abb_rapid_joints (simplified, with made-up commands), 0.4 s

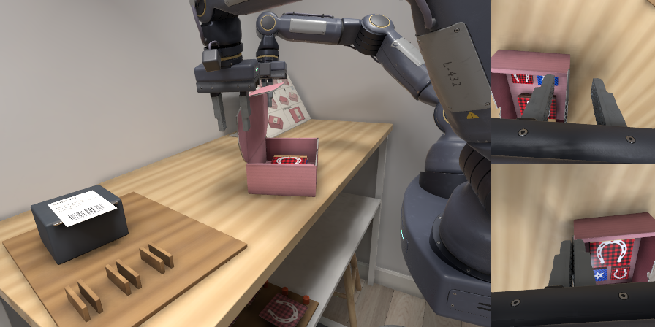R joints 14 44 48 57 -38 95 -76, 566 -177 170, -3 19 -98, -98 -17 0, 2. L joints 13 28 37 77 -26 83 -56, 507 162 180, 3 -19 -98, 99 17 0, 40. Torso joints 436. Base. Camera 227 693 303, 42 -85 -33, -91 -42 -6
T_ROB_R: MoveAbsJ [14.4,43.7,47.8,57.5,-38.4,95.3,-75.8], v10, fine, tool0;
T_ROB_R: g_MoveTo 2.0;
T_ROB_L: MoveAbsJ [13.0,28.0,37.2,76.8,-26.0,82.5,-55.6], v10, fine, tool0;
T_ROB_L: g_MoveTo 40.0;
Set_torso [436.1];
Set_base [0.0,0.0,0.0];

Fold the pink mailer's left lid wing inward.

T_ROB_R: MoveAbsJ [14.3,43.6,47.8,57.4,-38.5,95.4,-75.7], v10, fine, tool0;
T_ROB_R: g_MoveTo 0.3;
T_ROB_L: MoveAbsJ [14.2,28.7,38.7,78.2,-27.0,81.1,-54.6], v30, fine, tool0;
Set_torso [434.9];
Set_base [0.1,0.0,0.0];
